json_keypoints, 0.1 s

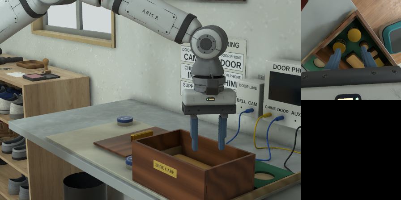R 600 -438 140, 0 -3 -100, -95 30 -1, 47. Base. Camera 138 -1320 479, 34 91 -24, 94 -35 0
{"arm": {"points": [600.5, -434.2, 259.6, 632.3, -448.5, 140.0, 568.4, -428.0, 139.4]}, "base": [0.0, 0.0, 0.000]}

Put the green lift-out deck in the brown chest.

{"arm": {"points": [635.8, -395.3, 271.9, 665.0, -420.0, 153.3, 599.6, -405.3, 153.1]}}
